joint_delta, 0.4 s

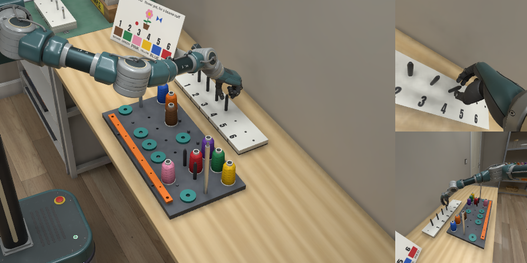R joints 75 42 -92 66 60 -42 42, 714 -262 894, 1 1 -100, 100 -6 1, 20, tips 15 29 125, 23 64 126, 6 64 126, -10 40 66, -21 39 59. Torso joints 750. Base. Camera -129 -1621 2140, 35 66 -67, 89 -45 2

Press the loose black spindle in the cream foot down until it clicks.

R526474507455544470447501t500500500i500500500m500500500r500500499l500500500 B500500500
